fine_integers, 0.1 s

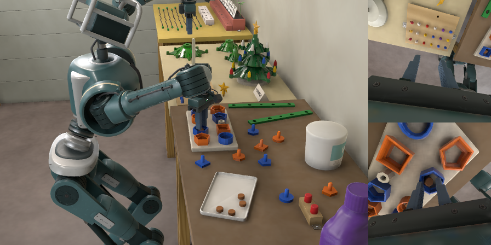R 375 -44 56, 0 0 -100, -65 -76 0, 26. L 379 443 283, -1 0 -100, 0 -100 0, 40. Base. Camera 181 -1631 862, 7 89 -45, 100 -9 -1
37455,-4390,5630,29485,-10804,-30,2600,37922,44302,28254,-31397,-15,97,4032,0,0,0

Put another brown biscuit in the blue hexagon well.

37508,-4306,5631,29487,-10811,-11,0,37934,44283,28247,-31386,-11,95,4032,-11,0,0
